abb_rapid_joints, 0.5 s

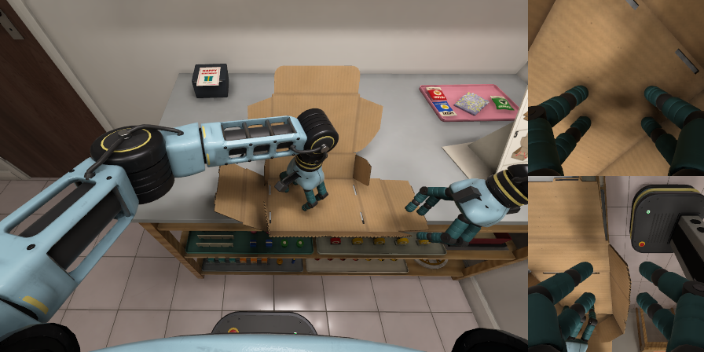R joints 30 108 -49 124 -59 60 9, 326 -334 889, 1 43 -90, -100 -1 -1, 45, tips 19 -30 131, 19 31 131, -19 30 131, -19 -31 132. L joints 76 -3 -92 70 -103 84 115, 439 -94 817, 0 0 -100, 76 65 0, 55, tips 19 36 131, 19 -35 131, -19 -35 131, -19 36 131. Torso joints 653. Base. Head 1 55. Camera 121 0 1343, 58 1 -81, 1 -100 0
T_ROB_R: MoveAbsJ [30.5,107.7,-49.2,123.6,-59.4,60.2,8.8], vmax, fine, tool0;
T_ROB_R: g_MoveTo 44.8;
T_ROB_R: Set_thumb [18.6,-30.3,131.1];
T_ROB_R: Set_index [18.6,30.7,130.8];
T_ROB_R: Set_middle [-18.6,30.3,130.6];
T_ROB_R: Set_ring [-18.6,-31.0,131.5];
T_ROB_L: MoveAbsJ [75.7,-3.5,-91.7,70.3,-103.2,84.3,114.9], vmax, fine, tool0;
T_ROB_L: g_MoveTo 54.6;
T_ROB_L: Set_thumb [18.6,35.5,131.0];
T_ROB_L: Set_index [18.6,-35.2,130.9];
T_ROB_L: Set_middle [-18.6,-35.3,131.0];
T_ROB_L: Set_ring [-18.6,35.8,131.0];
Set_torso [652.5];
Set_base [0.0,0.0,0.0];
Set_head [0.6,54.6];

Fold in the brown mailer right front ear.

T_ROB_R: MoveAbsJ [26.6,95.8,-49.1,117.0,-65.1,58.8,9.8], vmax, fine, tool0;
T_ROB_R: g_MoveTo 45.4;
T_ROB_R: Set_ring [-18.6,-30.5,131.6];
T_ROB_L: MoveAbsJ [74.8,-3.7,-92.4,69.5,-103.6,83.4,114.2], vmax, fine, tool0;
T_ROB_L: g_MoveTo 59.3;
T_ROB_L: Set_thumb [18.5,36.6,131.2];
T_ROB_L: Set_index [18.6,-38.2,131.9];
T_ROB_L: Set_middle [-18.6,-36.0,131.5];
T_ROB_L: Set_ring [-18.6,34.7,131.3];
Set_torso [651.7];
